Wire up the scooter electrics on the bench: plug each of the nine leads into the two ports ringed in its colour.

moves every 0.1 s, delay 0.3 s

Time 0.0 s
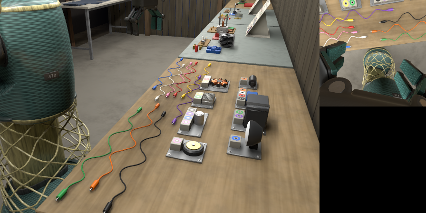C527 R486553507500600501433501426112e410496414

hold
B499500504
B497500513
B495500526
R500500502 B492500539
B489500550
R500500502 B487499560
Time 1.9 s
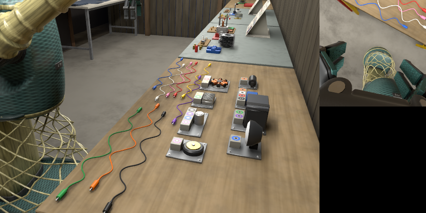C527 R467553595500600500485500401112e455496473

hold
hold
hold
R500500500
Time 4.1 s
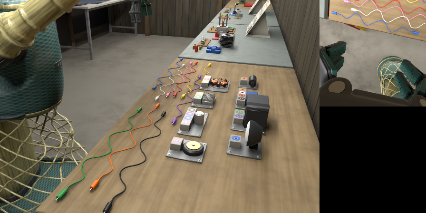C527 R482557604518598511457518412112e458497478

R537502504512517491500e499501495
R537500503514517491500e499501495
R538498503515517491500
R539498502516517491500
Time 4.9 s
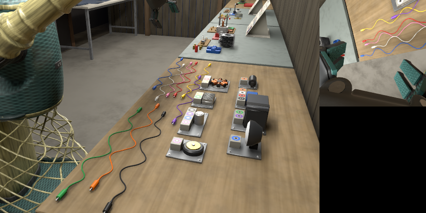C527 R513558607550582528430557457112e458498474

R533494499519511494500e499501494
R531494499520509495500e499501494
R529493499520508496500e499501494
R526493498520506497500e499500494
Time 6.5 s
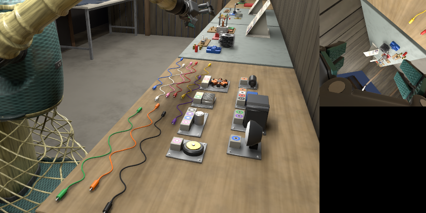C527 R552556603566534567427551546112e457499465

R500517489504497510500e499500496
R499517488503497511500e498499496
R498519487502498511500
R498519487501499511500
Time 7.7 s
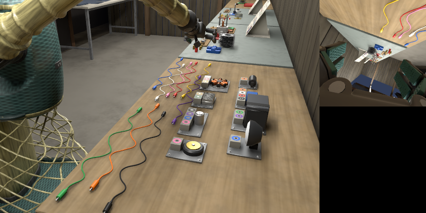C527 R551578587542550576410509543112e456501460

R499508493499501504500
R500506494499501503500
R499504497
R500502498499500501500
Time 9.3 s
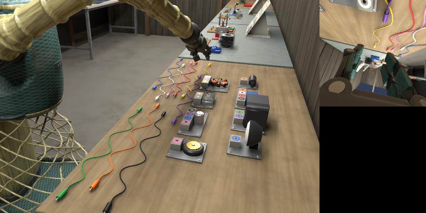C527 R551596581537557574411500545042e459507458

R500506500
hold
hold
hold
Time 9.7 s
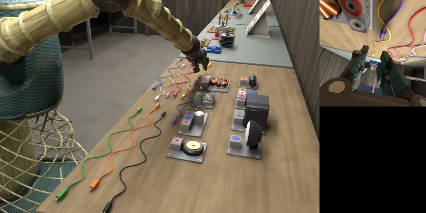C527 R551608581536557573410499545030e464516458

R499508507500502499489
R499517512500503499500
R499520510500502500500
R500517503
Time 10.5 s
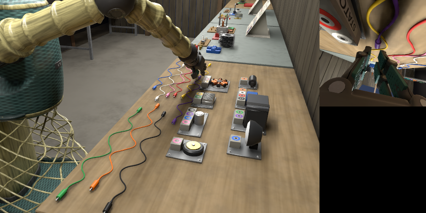C527 R551616584539557572412500547019e466520461

R498502500
R497501502500500500508
R495500502
R495500502
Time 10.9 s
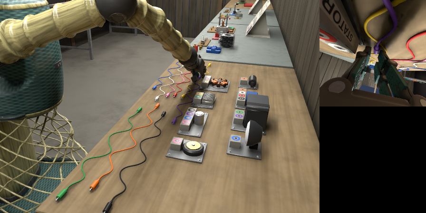C527 R551619584539557572412500547019e467522460

R496500500
R498500499500500500495
R501500495
R502500493500500500491
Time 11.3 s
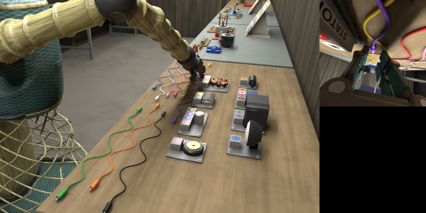C527 R549619585539557572412500547027e467522461

R502501494
R501502496
hold
hold
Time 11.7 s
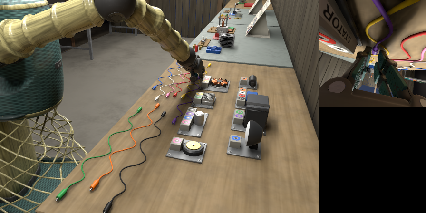C527 R550619583539557572412500547018e467522459

R500501500500500500482
hold
hold
hold
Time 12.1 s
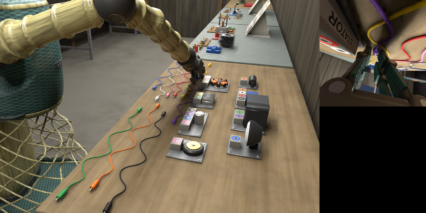C527 R550619582539557573412500547012e467523458

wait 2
R499489496499499500500
R497477491497498499500
R495462485493495498500e482458501
R494454479488490496500
R493454468483486494500
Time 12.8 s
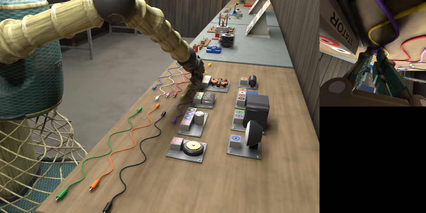C527 R550618582538557572412500547012e466521458

R490459458480484493500
R488469449477481492500
R487481443475479491500e469463496
R487490442474478491500e473469497
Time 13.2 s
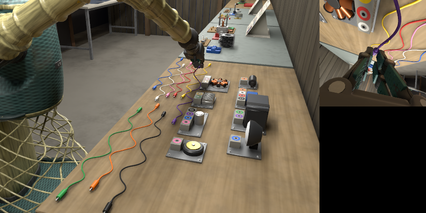C527 R546597570532568566406515530012e452496457

R487494443473478490500e474471502
R486496444472478490500e474471506
R485497445472478490500e474472508
R486497445473478490500e474471510
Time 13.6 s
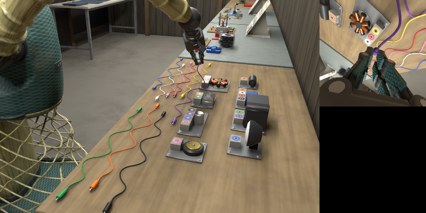C527 R541590546525584547406533492012e440481455

R485498444473478491500e473472512
R484499443473479491500e472472514
R483500442473479490500e471473517
R483501440474479490500e471474519
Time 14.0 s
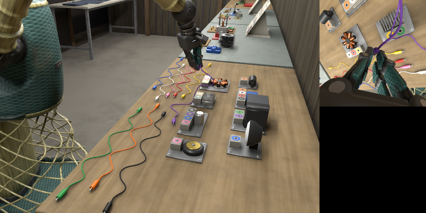C527 R535588525528593524419536454012e431473457

R482503438475480491500e473476524
R484510442478483493500e481480533
R486517448481486494500e492485547
R489522461486490495500e503491561
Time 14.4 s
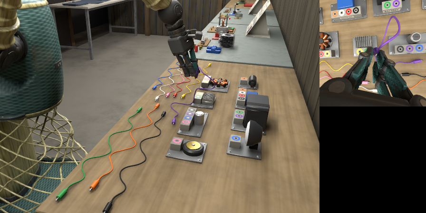C527 R528588499539592498444522420012e419462462

R492523473490493496500e512499571
R494519483494496498500e515504564
R496513490e512506545
R498507495e507505523
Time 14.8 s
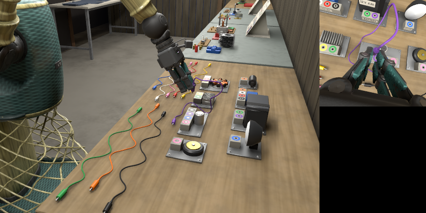C527 R523595477550585484464503407012e414455479

Re502502507
hold
hold
R500500500
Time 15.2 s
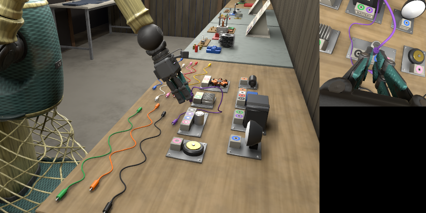C527 R521601472552584482468499405012e419457499

hold
hold
hold
hold
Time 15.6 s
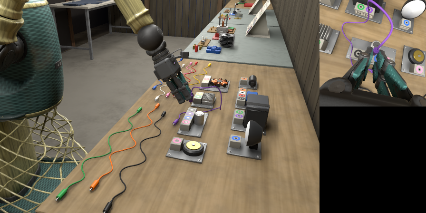C527 R521601472552584482468499405012e419457499

hold
hold
Re499499489
hold
R500503501e501501491
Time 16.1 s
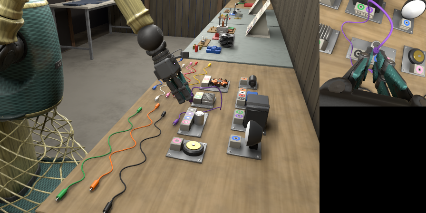C527 R521601472552584482468499405012e419457499

R500510505e506504493
R500515507499500500500e509506476
R500517505e510508458
R500516502500499499500e509509460
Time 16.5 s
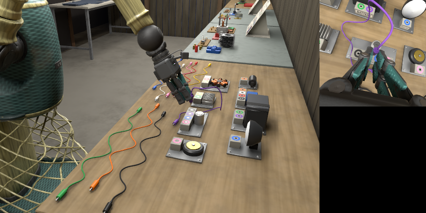C527 R521602473552583482468499405012e419457495

R500513501e508509472
R501510502e506507481
R500508500
R499507500
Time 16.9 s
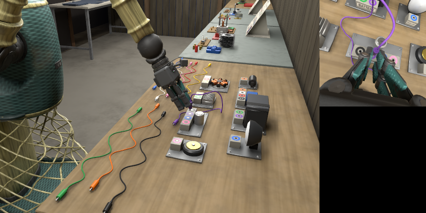C527 R521609474552583481468498405012e423460482

R500506501
R500505501
R499506500
R499508499
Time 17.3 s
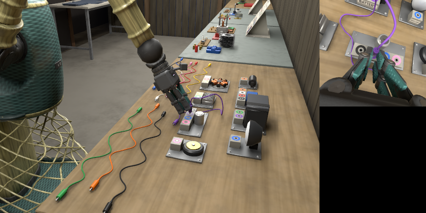C527 R521612474553583481468498405012e426463475

R500509500
R500509500
R500510500
R500510501
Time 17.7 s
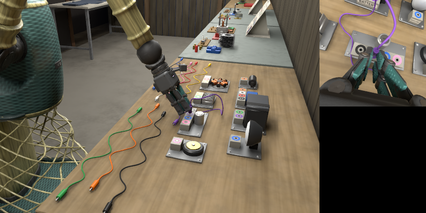C527 R521613474554582481468498405012e426465471

R500510501
R500508500
R500503500
R500501500
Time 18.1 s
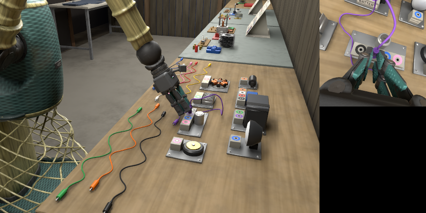C527 R521614474554582480468498405012e427465470

R500499500
R500498501
hold
hold
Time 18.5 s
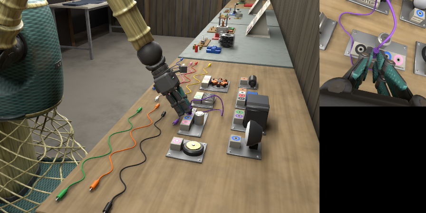C527 R521614474553583481468499405012e427465472

R500500500
hold
hold
hold
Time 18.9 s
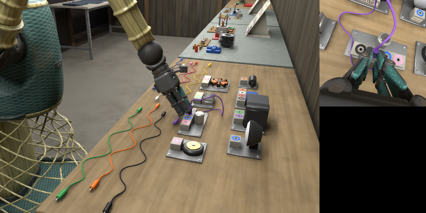C527 R521614474552583481468498405012e427465473

R500500500500500500510
hold
hold
hold
R498497501
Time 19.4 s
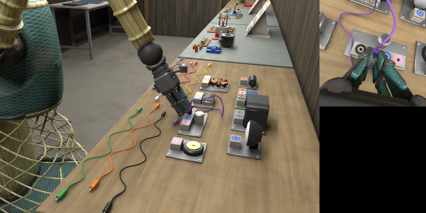C527 R521614474553583481468498405015e427465473

R492488503
R488480505500500501500
R488480505499499503500e482483537
R491483504498497505500e485486534
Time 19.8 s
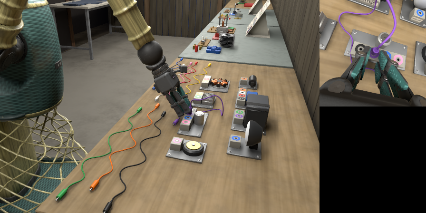C527 R520613474552583481468498405022e425463474

R492486503497496505500
R492485503497496505508
R493486503497494508500e486499451
R495488501495491512500e491505438
